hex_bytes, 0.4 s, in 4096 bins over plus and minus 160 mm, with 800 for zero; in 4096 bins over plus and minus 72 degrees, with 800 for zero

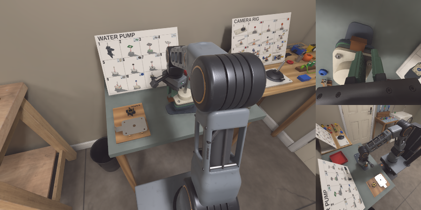R 69 491 515, 0 100 0, -67 0 74, 15. Base. Head -14 49. Camera 590, 0 75 66, 100 0 0

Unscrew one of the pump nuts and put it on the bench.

7C28808037FF7FCD94D6E800800800800800
